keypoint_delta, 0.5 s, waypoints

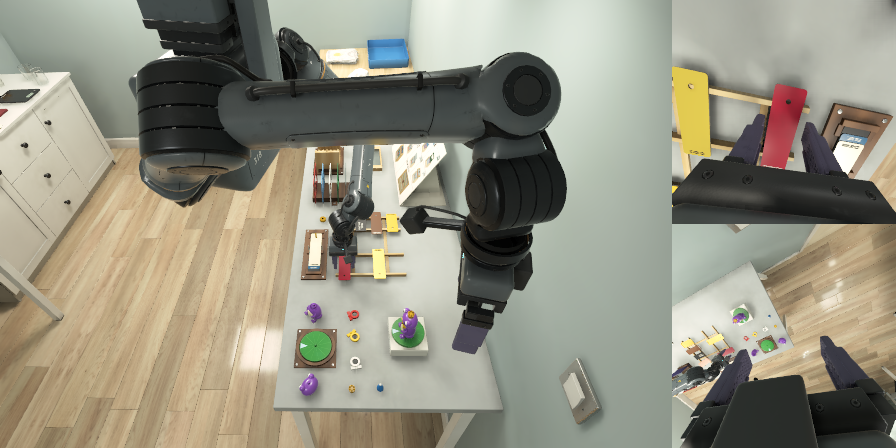R 154 449 269, 0 100 0, -28 0 -96, 94. L -22 1065 829, 1 100 0, -100 1 0, 50. Base. Camera 1109, -3 72 69, 100 5 0

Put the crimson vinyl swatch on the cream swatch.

R500500500500500500500500500 L501517498499501501499501498 B500500500
